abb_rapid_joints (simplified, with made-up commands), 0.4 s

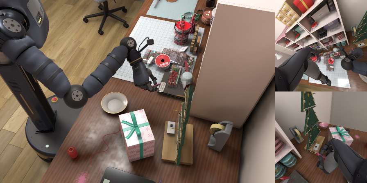R joints 46 31 -52 95 1 -112 145, 616 -292 168, 60 -11 -79, -18 -98 0, 1, tips 17 34 107, 19 54 108, 6 45 63, -10 42 56, -22 42 51. L joints 121 3 -83 82 83 -96 78, 503 -93 502, 0 0 -100, -100 0 0, 96, tips 15 12 123, 21 -106 124, 4 -106 125, -13 -107 122, -28 -104 102. Torso joints 713. Camera 493 -966 1010, 4 62 -79, 100 -8 -2
T_ROB_R: MoveAbsJ [45.9,31.0,-52.3,95.2,1.2,-112.1,144.7], v10, fine, tool0;
T_ROB_R: g_MoveTo 0.7;
T_ROB_R: Set_thumb [17.3,33.8,106.6];
T_ROB_R: Set_index [18.7,54.3,107.9];
T_ROB_R: Set_middle [6.3,44.6,62.9];
T_ROB_R: Set_ring [-10.2,42.1,56.2];
T_ROB_R: Set_little [-21.7,41.5,51.0];
T_ROB_L: MoveAbsJ [120.7,2.6,-82.5,81.9,82.7,-96.2,78.5], v10, fine, tool0;
T_ROB_L: g_MoveTo 96.0;
T_ROB_L: Set_thumb [15.0,12.0,123.1];
T_ROB_L: Set_index [21.1,-105.6,124.2];
T_ROB_L: Set_middle [4.0,-106.2,125.3];
T_ROB_L: Set_ring [-12.6,-106.9,121.5];
T_ROB_L: Set_little [-28.1,-104.4,102.2];
Set_torso [712.7];

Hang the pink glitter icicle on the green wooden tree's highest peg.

T_ROB_R: MoveAbsJ [40.7,39.2,-48.3,105.2,-8.9,-106.6,151.7], v200, fine, tool0;
T_ROB_R: g_MoveTo 0.0;
T_ROB_R: Set_thumb [17.1,35.9,105.0];
T_ROB_R: Set_index [19.5,49.0,105.2];
T_ROB_R: Set_middle [6.3,44.7,62.8];
T_ROB_R: Set_ring [-10.2,43.1,55.7];
T_ROB_R: Set_little [-21.3,41.5,50.8];
